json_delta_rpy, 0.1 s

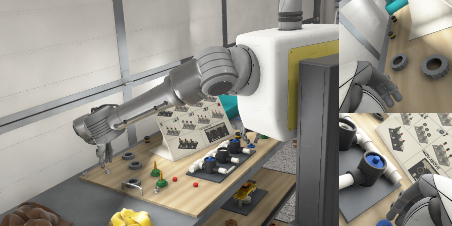R 569 -325 45, -1 0 -100, 72 70 -1, 18, tips 16 33 134, 26 67 136, 7 67 136, -11 43 71. L 753 334 65, 0 0 -100, -71 70 0, 39, tips 14 -23 134, 26 -78 135, 6 -79 135, -11 -43 71. Base. Camera -700 833 741, 83 -47 -30, -52 -85 -7

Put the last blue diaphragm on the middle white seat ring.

{"right": {"position": {"x": 0.0, "y": 0.0, "z": -2.9}, "grip": 0.09, "thumb": {"thumb_x": 0.1, "thumb_y": 1.0, "thumb_z": -0.4}, "index": {"index_x": 0.0, "index_y": -1.7, "index_z": 0.0}, "middle": {"middle_x": 0.0, "middle_y": -1.5, "middle_z": 0.0}}, "left": {"grip": 0.38}}
